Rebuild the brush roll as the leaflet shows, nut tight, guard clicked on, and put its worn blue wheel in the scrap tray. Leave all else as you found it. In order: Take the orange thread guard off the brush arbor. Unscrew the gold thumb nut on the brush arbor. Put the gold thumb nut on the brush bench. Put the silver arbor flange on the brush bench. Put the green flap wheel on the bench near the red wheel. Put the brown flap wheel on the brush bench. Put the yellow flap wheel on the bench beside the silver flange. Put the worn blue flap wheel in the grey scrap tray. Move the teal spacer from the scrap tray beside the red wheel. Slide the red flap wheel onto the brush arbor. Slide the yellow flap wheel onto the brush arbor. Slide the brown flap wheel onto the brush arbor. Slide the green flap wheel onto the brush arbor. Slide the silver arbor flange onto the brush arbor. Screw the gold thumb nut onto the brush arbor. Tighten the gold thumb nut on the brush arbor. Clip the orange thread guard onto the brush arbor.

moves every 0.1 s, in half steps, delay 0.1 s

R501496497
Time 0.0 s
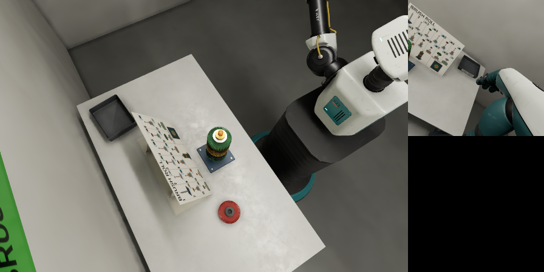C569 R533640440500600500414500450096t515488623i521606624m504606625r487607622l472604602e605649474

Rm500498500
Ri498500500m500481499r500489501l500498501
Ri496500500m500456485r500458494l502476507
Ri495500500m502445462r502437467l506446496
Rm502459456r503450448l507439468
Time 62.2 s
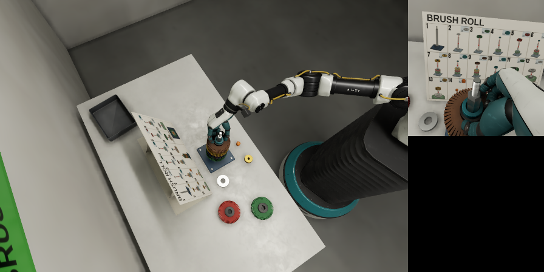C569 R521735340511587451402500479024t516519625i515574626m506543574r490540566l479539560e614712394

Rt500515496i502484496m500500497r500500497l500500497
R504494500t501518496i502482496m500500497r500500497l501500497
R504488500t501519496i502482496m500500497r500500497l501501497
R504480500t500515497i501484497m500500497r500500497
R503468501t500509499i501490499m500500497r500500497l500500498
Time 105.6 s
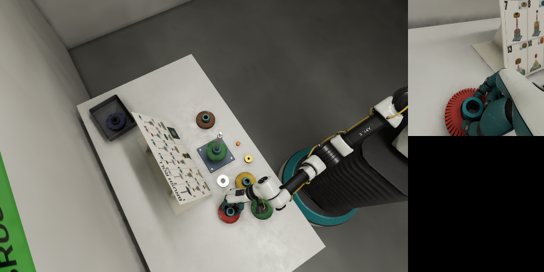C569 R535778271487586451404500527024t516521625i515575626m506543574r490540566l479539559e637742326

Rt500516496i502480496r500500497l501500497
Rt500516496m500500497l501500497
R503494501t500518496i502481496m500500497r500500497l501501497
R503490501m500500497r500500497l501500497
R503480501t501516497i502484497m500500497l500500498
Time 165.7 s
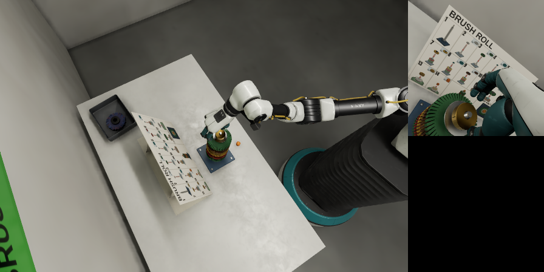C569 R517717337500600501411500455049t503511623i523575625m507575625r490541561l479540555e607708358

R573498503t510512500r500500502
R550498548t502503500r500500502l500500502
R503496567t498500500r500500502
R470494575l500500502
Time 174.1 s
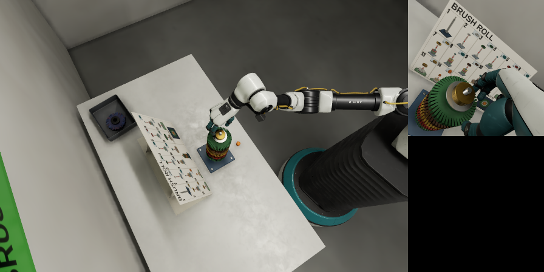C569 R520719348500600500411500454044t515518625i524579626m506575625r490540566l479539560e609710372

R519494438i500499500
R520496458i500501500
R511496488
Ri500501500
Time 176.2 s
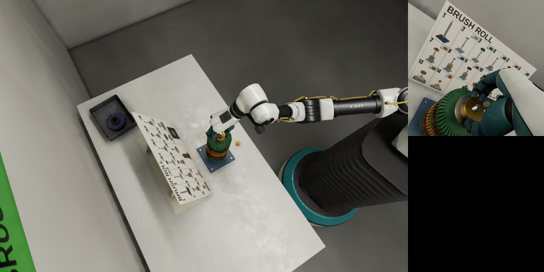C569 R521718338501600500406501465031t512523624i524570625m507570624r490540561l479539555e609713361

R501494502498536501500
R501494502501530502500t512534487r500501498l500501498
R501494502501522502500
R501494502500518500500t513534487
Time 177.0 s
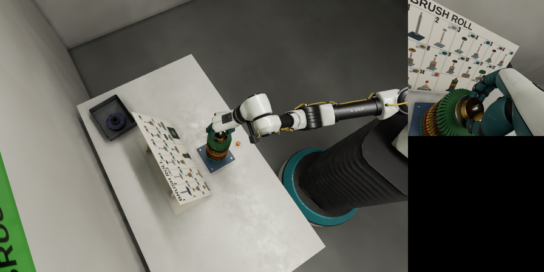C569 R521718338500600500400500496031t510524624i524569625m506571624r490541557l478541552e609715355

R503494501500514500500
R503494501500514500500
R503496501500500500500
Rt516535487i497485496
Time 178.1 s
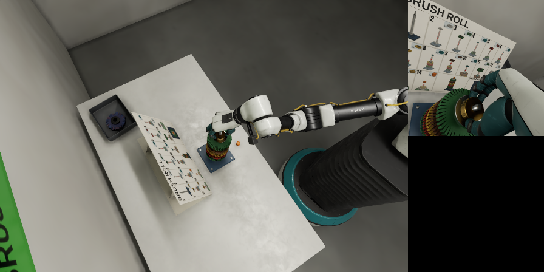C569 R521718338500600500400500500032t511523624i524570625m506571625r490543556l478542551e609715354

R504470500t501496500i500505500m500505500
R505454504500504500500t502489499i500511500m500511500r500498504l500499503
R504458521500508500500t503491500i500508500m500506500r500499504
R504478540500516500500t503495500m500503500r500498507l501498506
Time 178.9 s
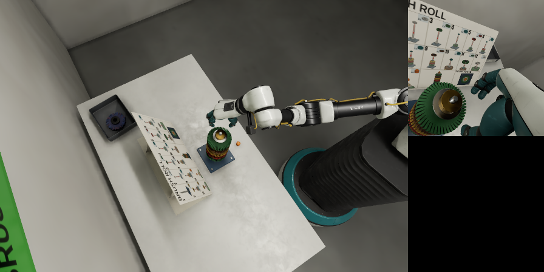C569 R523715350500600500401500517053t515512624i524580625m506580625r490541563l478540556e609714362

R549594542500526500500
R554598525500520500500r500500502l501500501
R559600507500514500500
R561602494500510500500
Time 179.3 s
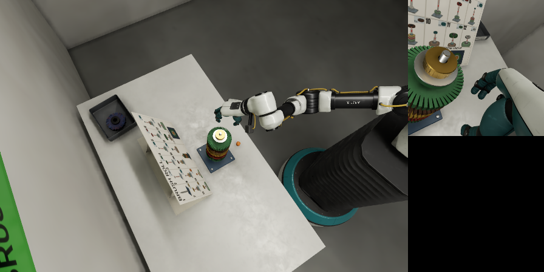C569 R531734359500600500406500535052t515513624i524580625m506580625r490541565l478540558e619725382

R560602482500506500500l500499501
R557598475
R554598470499498498500
R547594470499494498500
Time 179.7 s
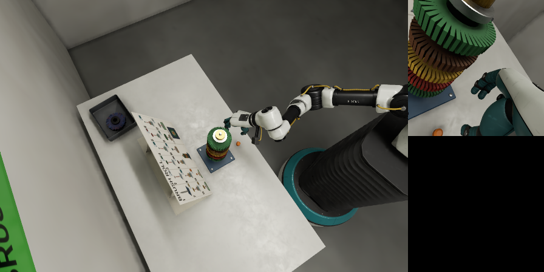C569 R543755356499600500408499539052t515513624i524580625m506580625r490541566l479539559e629734390

R534578478500492500500
R519558485500492500500
R508530495
hold
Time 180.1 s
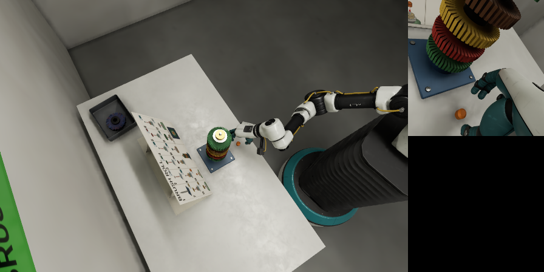C569 R549771352500600500406500535052t515513624i524580625m506580625r490541566l478539560e638742388

hold
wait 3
R501496502
hold
hold
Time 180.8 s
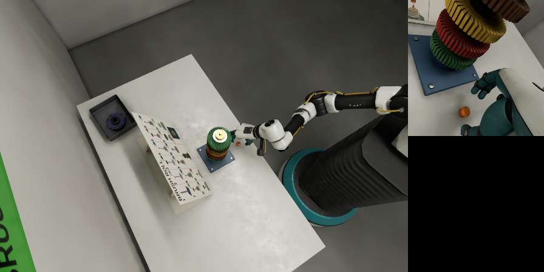C569 R550773352500600500406500535052t515513624i524580625m506580625r490541566l478539560e638743388

hold
R501508502t500506500i500495500m500496500
R501520502
R501528502i500495500m500496500
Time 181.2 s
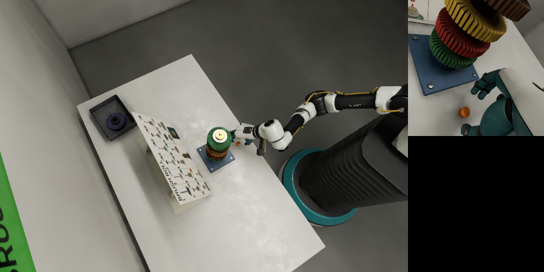C569 R549774352500600500406500535047t515515624i524578625m506578625r490541566l478539560e639743388

R501526502t500504500i500496500m500496500
R501524502i500496500m500496500
R502520499t500503500
R503512498t500503500i499499500m500499500r500500499
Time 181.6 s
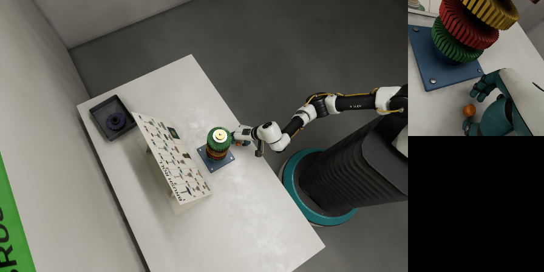C569 R549780353500600500406500535037t515520624i524573625m506573625r490541566l478539560e640745387

Rt501514498i499494499m500494499r500500497l501501498
Rt500504500i500498500m500498500r500500499l501500500
Rt501512497i499493499m500493498r500500498l500500498
Rt500493501i500503501m500503501r500500502l500500501
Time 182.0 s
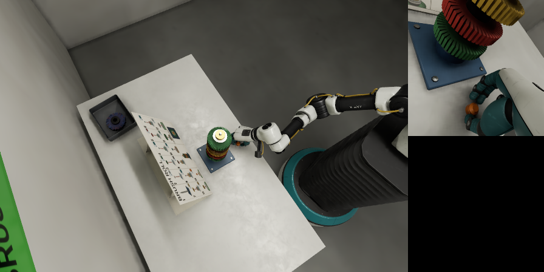C569 R549782352500600500406500535025t515528623i524569625m506569624r490541565l479539559e641746386

Rt500500501i500497501m500497501l500500501
hold
Ri500495500
Rt500504500i500494500m500495500
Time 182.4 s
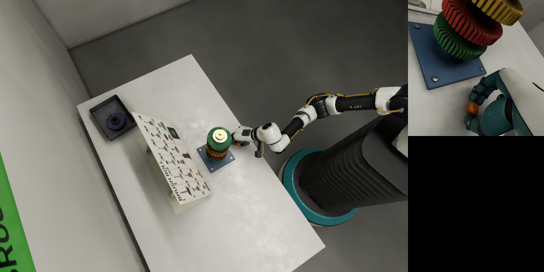C569 R549782352500600500406500535022t516528624i523566626m506566625r490541566l479539560e641746386

Ri500494500m500495500
Rt499503500i500494500m500495500
Rt499503500i500494500m500495500
Rt500501499i500498499m500499499
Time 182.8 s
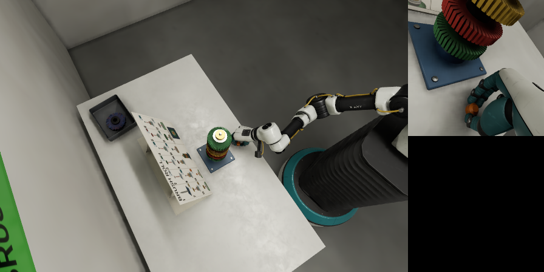C569 R549782352500600500406500535015t515530624i524560626m506561625r490541566l479539560e641746386

Rt501507498i500497498m500498498r500500498l500500499
Rt502513496i499495498m500496498r500500497l500500497
R503492501t502515496i499494498m500495498l501500497
R502488499m500494498r500500497
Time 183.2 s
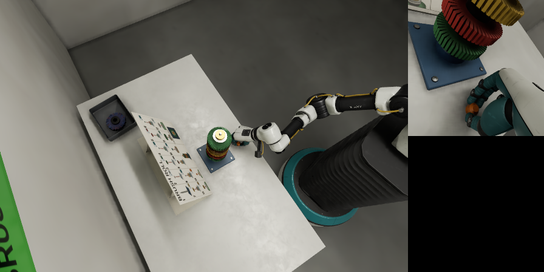C569 R549782352500600500406500535012t515532624i524559625m506561625r490541564l479539558e641746386

R500470500i498492497m500493497r500500497l501501498
R498448501l500500498
R493424507500502500500r500500497l500500498
R484408513i499493498l500500498
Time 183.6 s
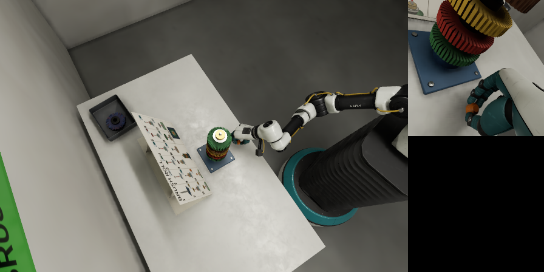C569 R549775353500600500406500535012t515532624i524558625m506560625r490540561l479539555e639744388

R474396519500502500500r500500497l500501498
R465394523500502500500
R458396523
R455398522r499501498l500501498
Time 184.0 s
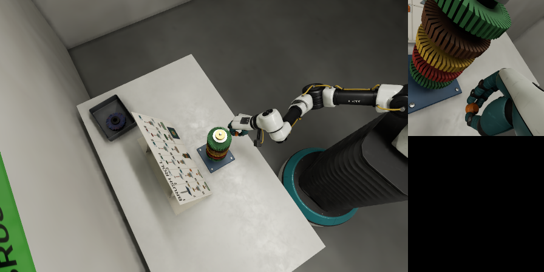C569 R543755357500600500407500536012t515532624i524558625m506560625r490540558l479540553e631734392

R453398519
R452398514501498502500
R453400504m499494498r500502499l500501499
R455402496500496500500
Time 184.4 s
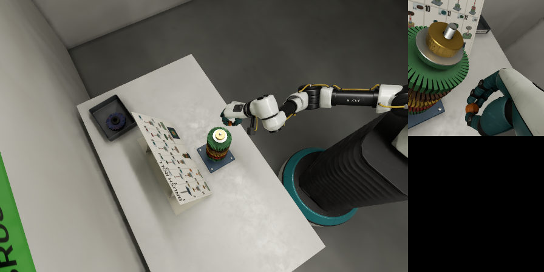C569 R533736360500600500407500535012t515532624i524558625m506560625r490541556l478541551e621725386

R457402485
R462406475501496502500
R468410459
R476416441501498502500
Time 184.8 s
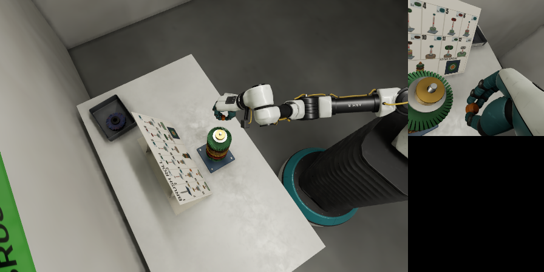C569 R524717357501600499406501533012t516533624i524558625m506560625r490543556l478542550e611717368

R486432428
R498456423
R504484436501502502500
R505504456501504502500
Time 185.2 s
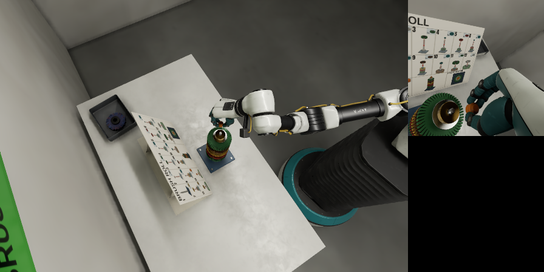C569 R520706343501600500405501533012t516533624i524558625m506560625r490543556l478542550e607706348

R505512478
R505508492
hold
hold
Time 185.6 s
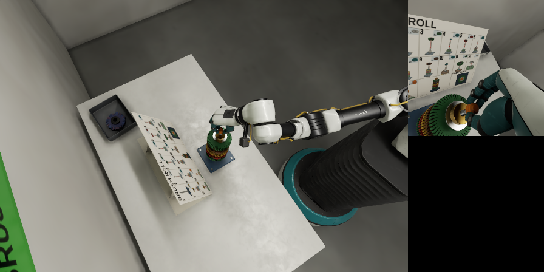C569 R521708339500600500406500534012t516533624i524558625m506560625r490543556l478542550e608706343

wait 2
R504496500
R506496498
hold
R504496500
hold
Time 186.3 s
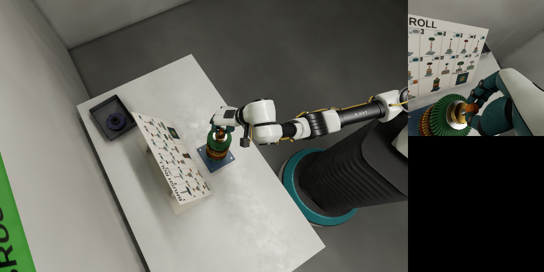C569 R521708338500600500406500534012t516533624i524558625m506560625r490543556l478542550e608707343

hold
R503502501
R504510502
R506514501
R504514500
R503512501
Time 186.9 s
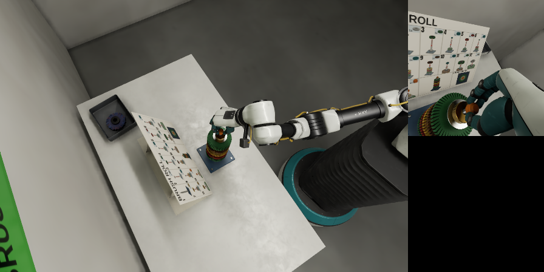C569 R521710339500600500406500534012t516533624i524558625m506560625r490543556l478542550e608708344

R503510501
R503504501
hold
hold
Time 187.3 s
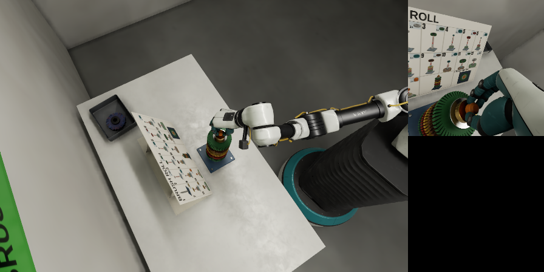C569 R521713339500600500406500534011t516533624i524559625m506560625r490543556l478542550e609710345

R504500500t502516494i498490496m500493497l500500501
R504506500t504526489i497485494m500488494r500500501
R503510501t504531486i496483492m500486493
R503516501m500485493
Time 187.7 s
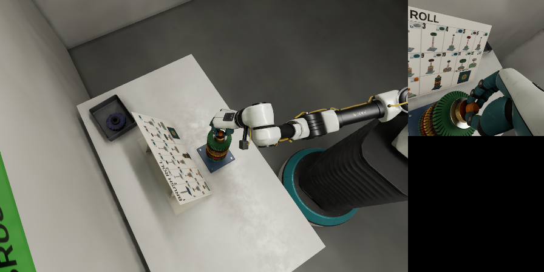C569 R521714339500600500406500534010t516533623i524558625m506560625r490543556l478542551e609711345

R503520501i496483493r500500499
R504524500m499486494
R503524501
R503522501
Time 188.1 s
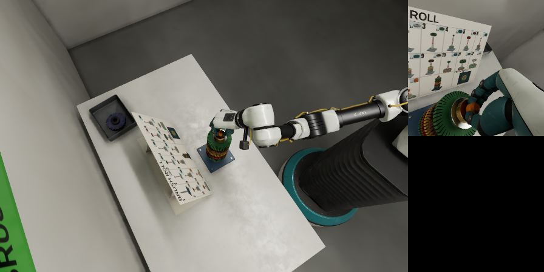C569 R521714339498600500406498534010t516534623i522559625m507560624r490543556l478542551e609712346

R503512501
R503502501
R503496501
R504490502
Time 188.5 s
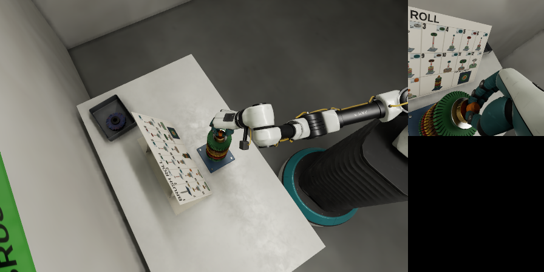C569 R521714338499600500406499534010t516534623i522558625m506559624r490543556l478542551e609711345

R506488501
hold
hold
Rt501516495i500491497m500493497
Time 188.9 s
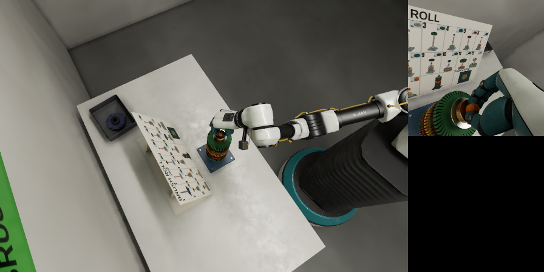C569 R521714338500600500406500534010t516534623i522559625m506559625r490543556l478542551e609711345

R504492502t500499500i500499500m500499500
R504494502t500498500i499502500m500502500
R503494501t500497500i499504500m500504500
R504480500t499491500i500511500m500511500r500499502l500500501
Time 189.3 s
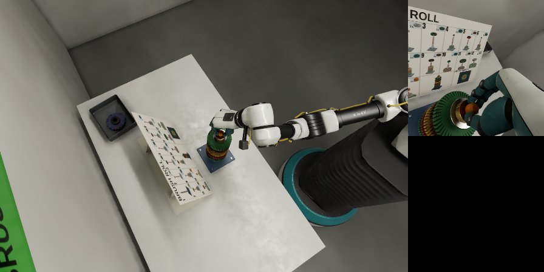C569 R521714339500600500406500534014t517531624i522560626m506560625r490543556l478542551e609711345

R503464501t499477500i500524499m500522500r500497503l501497503
R503460505496496500500t499469500i500527500m500524501r500498506l501498503
R503468515491494504500t499477500i501523499m500523500r500499504l501498505
R497470543483496506500t500489500i501511500l501499504
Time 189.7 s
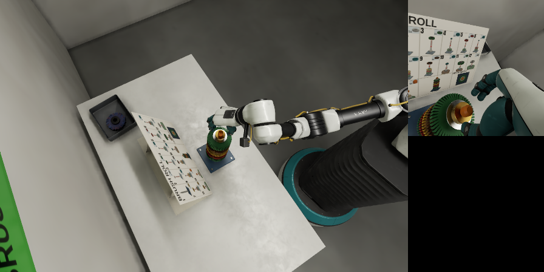C569 R521709339500600499406500533056t515510625i522583626m506581626r490540559l478540554e608707344

R491470570477500508500i501504500r500500502l500500504
R486468588474504507500i501501500r500500502l500500502
R486472585477504508500r500500502l500500502
R490476569481504508500r500500502
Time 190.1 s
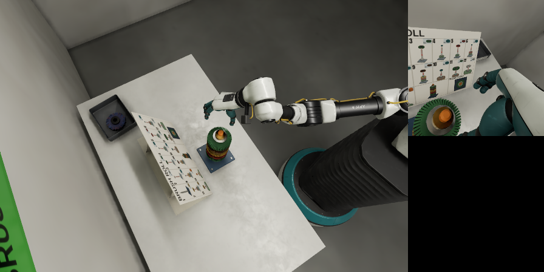C569 R519703350495599485406500533080t515499625i523594626m506594625r490540563l478539558e606706359

R493484548487502506500r500500502
R496490524r500500502
R501496509
R503498501500500500500
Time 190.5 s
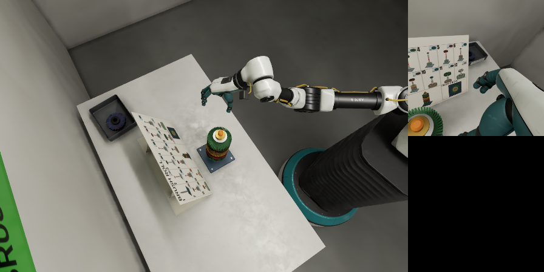C569 R516700361491597476406500534080t515499625i524594626m506594625r490540565l478539560e607704370

hold
hold
hold
hold
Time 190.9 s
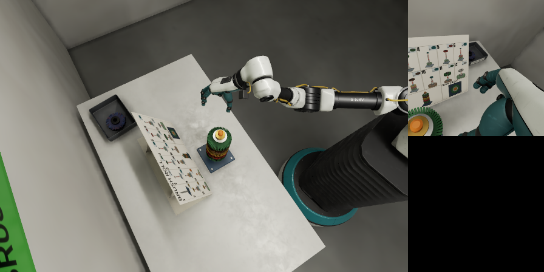C569 R516701361491597476406500534080t515499625i524594626m506594625r490540566l478539560e607704370

hold
hold
R504496500
hold
